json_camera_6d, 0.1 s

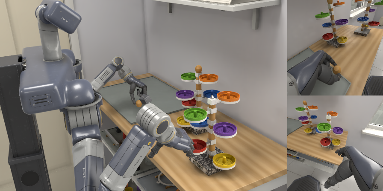R 78 175 1050, -21 67 71, 91 -14 40, 96, tips 15 -12 123, 21 106 124, 4 106 125, -13 107 122, -28 104 102. L -23 32 1704, 2 100 -10, -99 3 11, 16, tips 15 -24 124, 15 -66 126, 7 -44 66, -10 -40 59, -21 -39 54. Base. Camera 1631, -7 -93 -37
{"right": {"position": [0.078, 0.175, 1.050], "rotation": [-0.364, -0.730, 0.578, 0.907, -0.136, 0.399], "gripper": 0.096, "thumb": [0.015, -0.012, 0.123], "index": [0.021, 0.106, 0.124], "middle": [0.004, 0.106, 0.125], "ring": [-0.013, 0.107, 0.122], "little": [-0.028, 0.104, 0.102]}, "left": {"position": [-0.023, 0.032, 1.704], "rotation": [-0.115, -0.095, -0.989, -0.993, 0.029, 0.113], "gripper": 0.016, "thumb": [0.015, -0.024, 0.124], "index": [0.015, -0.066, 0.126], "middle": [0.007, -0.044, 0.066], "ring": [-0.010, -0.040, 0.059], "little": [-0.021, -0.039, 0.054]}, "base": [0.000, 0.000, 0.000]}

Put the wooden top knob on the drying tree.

{"right": {"position": [0.078, 0.175, 1.050], "rotation": [-0.364, -0.731, 0.577, 0.906, -0.136, 0.400], "gripper": 0.096, "thumb": [0.015, -0.012, 0.123], "index": [0.021, 0.106, 0.124], "middle": [0.004, 0.106, 0.125], "ring": [-0.013, 0.107, 0.122], "little": [-0.028, 0.104, 0.102]}, "left": {"position": [0.005, 0.017, 1.658], "rotation": [-0.112, -0.097, -0.989, -0.994, 0.031, 0.109], "gripper": 0.001, "thumb": [0.016, -0.034, 0.122], "index": [0.016, -0.055, 0.123], "middle": [0.007, -0.044, 0.063], "ring": [-0.010, -0.041, 0.057], "little": [-0.021, -0.040, 0.053]}, "base": [0.000, 0.000, 0.000]}
